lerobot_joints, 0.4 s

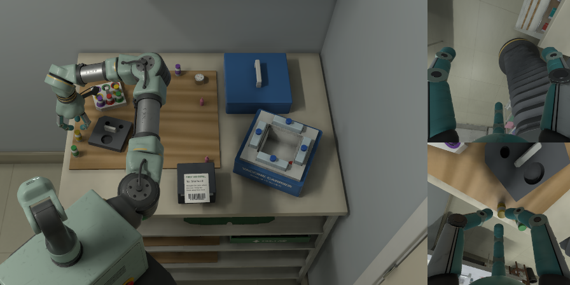R joints 100 53 -113 96 -112 88 59, 506 -341 920, 0 -1 -100, -73 68 -1, 24, tips 0 -20 147, 18 10 147, -17 10 147. L joints 106 22 -89 104 -112 114 -46, 449 56 1085, 0 0 -100, 0 -100 0, 142, tips 0 82 147, 71 -41 147, -71 -41 147. Torso joints 379. Base. Camera -449 110 2362, 34 -42 -84, -74 -67 4
{"right_j1.pos": 99.8, "right_j2.pos": 53.1, "right_j3.pos": -113.2, "right_j4.pos": 96.4, "right_j5.pos": -112.4, "right_j6.pos": 88.3, "right_j7.pos": 58.8, "right_grip.pos": 17, "right_thumb_x.pos": 0.0, "right_thumb_y.pos": -20.1, "right_thumb_z.pos": 146.6, "right_index_x.pos": 17.7, "right_index_y.pos": 10.2, "right_index_z.pos": 146.7, "right_middle_x.pos": -17.3, "right_middle_y.pos": 10.1, "right_middle_z.pos": 146.7, "left_j1.pos": 106.2, "left_j2.pos": 22.2, "left_j3.pos": -89.3, "left_j4.pos": 103.5, "left_j5.pos": -111.5, "left_j6.pos": 113.9, "left_j7.pos": -45.7, "left_grip.pos": 100, "left_thumb_x.pos": 0.0, "left_thumb_y.pos": 82.0, "left_thumb_z.pos": 146.6, "left_index_x.pos": 71.1, "left_index_y.pos": -41.1, "left_index_z.pos": 146.5, "left_middle_x.pos": -71.1, "left_middle_y.pos": -41.1, "left_middle_z.pos": 146.5, "t1.pos": 379.2, "forward.pos": 0.0, "left.pos": 0.0, "turn_left.pos": 0.0}

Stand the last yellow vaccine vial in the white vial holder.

{"right_j1.pos": 99.0, "right_j2.pos": 52.9, "right_j3.pos": -112.7, "right_j4.pos": 98.0, "right_j5.pos": -112.8, "right_j6.pos": 87.5, "right_j7.pos": 60.9, "right_grip.pos": 17, "right_thumb_x.pos": 0.0, "right_thumb_y.pos": -20.4, "right_thumb_z.pos": 146.6, "right_index_x.pos": 17.7, "right_index_y.pos": 10.3, "right_index_z.pos": 146.6, "right_middle_x.pos": -16.7, "right_middle_y.pos": 9.7, "right_middle_z.pos": 146.5, "left_j1.pos": 106.2, "left_j2.pos": 22.2, "left_j3.pos": -89.3, "left_j4.pos": 103.6, "left_j5.pos": -111.6, "left_j6.pos": 113.9, "left_j7.pos": -45.6, "left_grip.pos": 100, "left_thumb_x.pos": 0.0, "left_thumb_y.pos": 82.0, "left_thumb_z.pos": 146.6, "left_index_x.pos": 71.1, "left_index_y.pos": -41.1, "left_index_z.pos": 146.5, "left_middle_x.pos": -71.1, "left_middle_y.pos": -41.1, "left_middle_z.pos": 146.5, "t1.pos": 379.2, "forward.pos": -0.1, "left.pos": 0.0, "turn_left.pos": 0.0}
